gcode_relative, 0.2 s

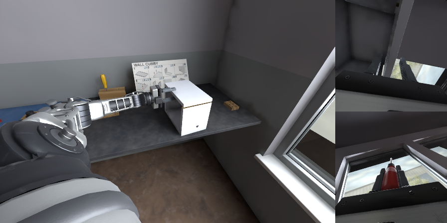R 279 -275 1155, 9 -43 90, -58 -76 -30, 27. L 573 500 997, 92 -39 0, 0 0 100, 46. Base. Head 46 35. Camera 101 63 1336, 57 58 -58, 71 -70 0

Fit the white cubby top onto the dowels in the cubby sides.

T1 G91 G1 X0.0 Y0.0 Z0.0 A0.0 B0.0 C0.0 S16.7
T2 G91 G1 X-25.8 Y11.1 Z2.0
